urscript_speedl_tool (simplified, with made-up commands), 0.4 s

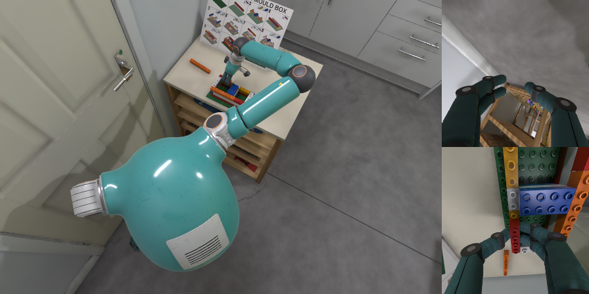R 51 1004 801, -20 98 8, -49 -3 -87, 10, tips 0 -14 144, 12 12 146, -12 12 146. L -427 1594 75, 6 66 -75, 79 43 44, 30, tips 0 24 146, 12 -23 147, -12 -23 147. Base. Camera 1828, 2 91 40, 100 -2 0

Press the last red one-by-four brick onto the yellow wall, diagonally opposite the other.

right: speedl(in_tool([-0.007, 0.001, -0.031, 0.00, 0.00, 0.00]), a=5)
right: rq_move(219)
right: set_thumb([0.000, -0.042, 0.012])
right: set_index([0.000, 0.036, 0.009])
right: set_middle([0.000, 0.036, 0.009])
left: speedl(in_tool([0.000, 0.000, 0.000, 0.00, 0.00, 0.00]), a=5)
left: rq_move(194)
left: set_thumb([0.000, 0.000, 0.000])
left: set_index([0.000, 0.000, 0.000])
left: set_middle([0.000, 0.000, 0.000])
set_base([0.000, 0.000, 0.000])
